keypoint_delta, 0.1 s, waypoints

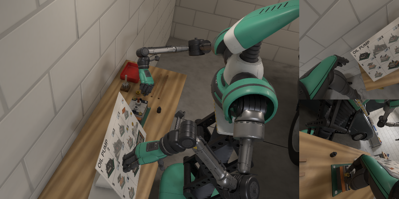R 79 1030 1191, -22 96 -15, 55 -1 -84, 1, tips 15 35 124, 16 57 124, 7 45 63, -10 42 56, -22 42 51. L 68 790 554, 0 100 0, 100 0 -9, 96, tips 15 12 123, 21 -106 124, 4 -106 125, -13 -107 122, -28 -104 102. Base. Camera 1132, 7 67 74, 99 -11 0

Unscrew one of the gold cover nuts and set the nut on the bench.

R494535520495500522479500524t503517494i503486494m500499501r501499501l501499501 L500499500501501501501501501 B500500500
